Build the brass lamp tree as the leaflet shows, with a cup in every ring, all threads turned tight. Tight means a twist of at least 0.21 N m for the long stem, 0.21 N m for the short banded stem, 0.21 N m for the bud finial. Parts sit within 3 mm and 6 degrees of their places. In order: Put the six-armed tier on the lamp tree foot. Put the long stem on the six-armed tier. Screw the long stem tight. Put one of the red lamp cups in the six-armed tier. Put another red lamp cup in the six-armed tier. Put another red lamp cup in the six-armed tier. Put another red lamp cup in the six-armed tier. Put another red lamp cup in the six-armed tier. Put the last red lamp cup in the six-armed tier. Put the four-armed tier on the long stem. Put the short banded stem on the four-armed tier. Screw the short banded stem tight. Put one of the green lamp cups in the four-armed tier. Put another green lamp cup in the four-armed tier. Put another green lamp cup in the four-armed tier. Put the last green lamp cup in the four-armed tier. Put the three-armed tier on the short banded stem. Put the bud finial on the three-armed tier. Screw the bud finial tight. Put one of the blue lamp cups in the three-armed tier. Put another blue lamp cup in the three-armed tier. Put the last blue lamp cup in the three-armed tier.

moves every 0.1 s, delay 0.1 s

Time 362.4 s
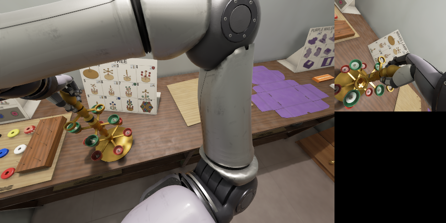C554 R432560304500600500471500596024t513520605i520556605m506556605r491536547e514512295 E469554

R500500499500550500500e461502476
R500500499501555500500
R499500499501555500500
R499500499501549500500e462514484
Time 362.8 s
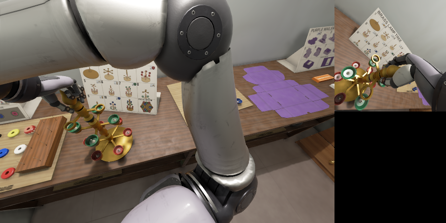C554 R432560304500600499524501597025t512519605i521557605m506556606r491536547e502512288 E469554

R499500499500534500500t502497499i500505499m500506499
R500500499500507499500t502494499i499510499m500510499r500499504
R501499499500479499500i499510500m499510499
R501499499500454500500t500497500i499504501m499504500r500499504e535487514
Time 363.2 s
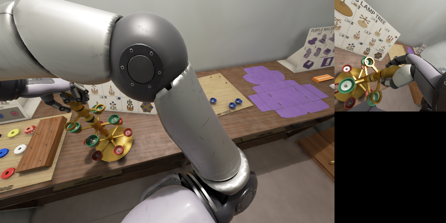C554 R432560304500600500562500579032t513517604i520561604m506562605r491536548e493516283 E469554

R501499499500440500500i500500501r500499504
R501499500500432501500m500498501r500499504e553493533
R500499499500430501500
R500499499500430501500m500499500r500499502e552512545
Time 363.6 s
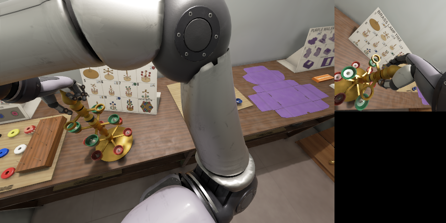C554 R432560304500600500506500600039t513513604i520565605m505566605r491535553e506512290 E469554

R500499499500430500500
R500499500500430500500e540533548
R500499500500430500500
R500500500500430501500e520546544
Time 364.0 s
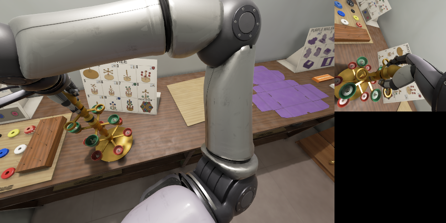C554 R431560304501600499430501571039t513514604i520565605m505565605r491534555e522518305 E469554

R500500500500430501500
R500500501500430501500e493548534
R499500501500430501500t499504500i500495500m500495500
R499500500499429500500e465539517
